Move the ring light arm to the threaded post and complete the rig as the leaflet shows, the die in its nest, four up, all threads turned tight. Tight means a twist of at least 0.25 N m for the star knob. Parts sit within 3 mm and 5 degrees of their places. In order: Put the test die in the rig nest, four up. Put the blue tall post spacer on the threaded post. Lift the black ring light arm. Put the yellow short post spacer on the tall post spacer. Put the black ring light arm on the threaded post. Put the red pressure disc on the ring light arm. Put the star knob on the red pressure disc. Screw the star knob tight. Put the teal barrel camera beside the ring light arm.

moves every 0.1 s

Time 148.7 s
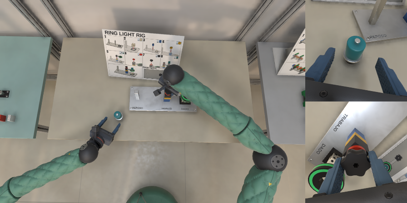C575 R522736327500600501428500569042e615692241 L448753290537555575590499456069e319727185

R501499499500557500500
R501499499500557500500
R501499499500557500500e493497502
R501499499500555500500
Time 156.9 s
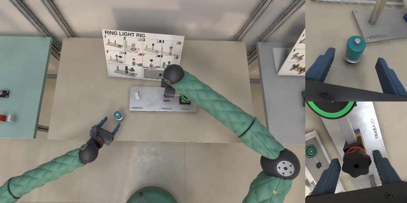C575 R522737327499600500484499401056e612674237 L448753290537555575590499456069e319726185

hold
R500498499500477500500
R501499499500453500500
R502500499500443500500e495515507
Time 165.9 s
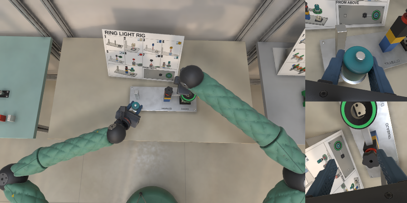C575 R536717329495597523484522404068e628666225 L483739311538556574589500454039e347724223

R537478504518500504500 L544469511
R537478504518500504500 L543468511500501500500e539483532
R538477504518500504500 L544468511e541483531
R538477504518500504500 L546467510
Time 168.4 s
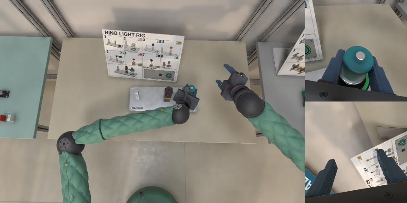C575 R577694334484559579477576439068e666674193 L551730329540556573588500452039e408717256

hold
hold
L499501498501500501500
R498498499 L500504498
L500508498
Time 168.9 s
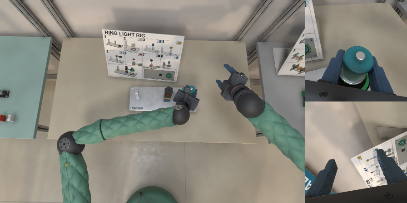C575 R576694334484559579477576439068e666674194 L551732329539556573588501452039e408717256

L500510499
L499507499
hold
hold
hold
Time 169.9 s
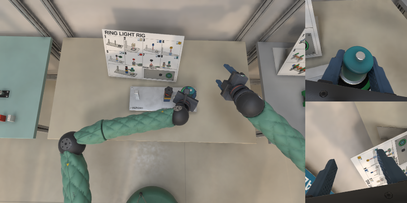C575 R577694334484559579477576439068e666674194 L551738329539556573588501452039e408721256

hold
L499500498
hold
hold
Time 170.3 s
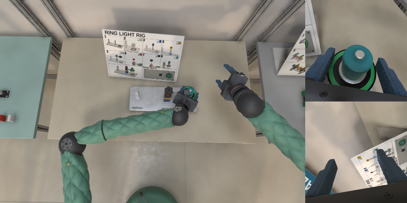C575 R576694334484559579477576439068e666674194 L551739329539556573588501452070e408722256

hold
hold
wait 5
L495492491
L490484482
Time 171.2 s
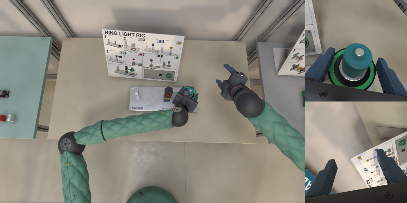C575 R577694334484559579477576439068e666674194 L550738327539556573588501452070e407721256

L484473475
L479465474
L478456485
L480453499
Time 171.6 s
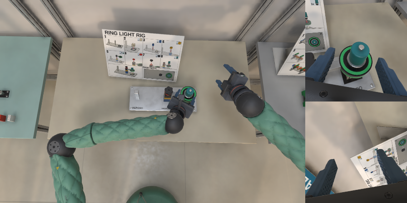C575 R576693334484559579477576439068e666674194 L542723319539556573588501452070e399714254

L485459506
L489471507
L493484504
hold
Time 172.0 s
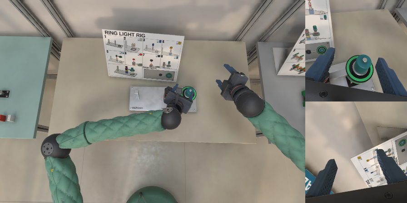C575 R577694334484559579477576439068e666674194 L539713322539556573588501452070e397708253

hold
hold
hold
hold
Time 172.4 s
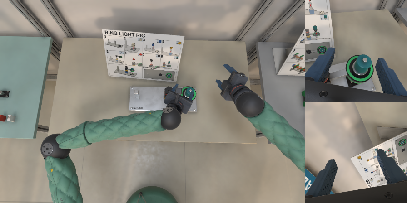C575 R576694334484559579477576439068e666674194 L538713322539556573588501452070e397708253

hold
hold
hold
hold
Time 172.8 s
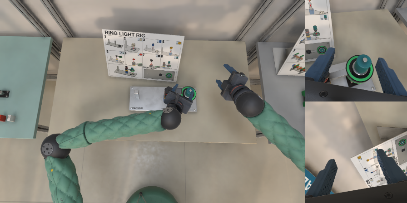C575 R576694334484559579477576439068e666674194 L539713322539556573588501452070e397708253

done
